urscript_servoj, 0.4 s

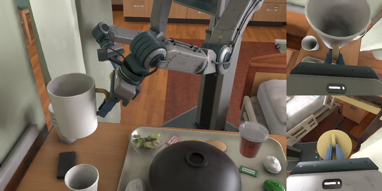R joints 7 3 106 52 -104 108, 487 -108 844, 1 73 -69, 100 -1 1, 11. L joints 56 16 60 33 -90 142, 837 338 1038, 47 -33 -82, -58 -82 -1, 12. Torso joints 767. Camera 1139 899 1506, -51 -65 -56, -79 62 -1
servoj([0.1302, 0.0602, 1.8525, 0.9148, -1.8218, 1.8840]) # right
rq_move(230) # right
servoj([0.9824, 0.2767, 1.0532, 0.5759, -1.5736, 2.4735]) # left
rq_move(228) # left
set_torso([0.767])

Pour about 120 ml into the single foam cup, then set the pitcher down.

servoj([0.1295, 0.0601, 1.8536, 0.9150, -1.8218, 1.8840]) # right
rq_move(254) # right
servoj([0.9990, 0.3130, 1.0318, 0.4573, -1.5233, 2.4472]) # left
rq_move(255) # left
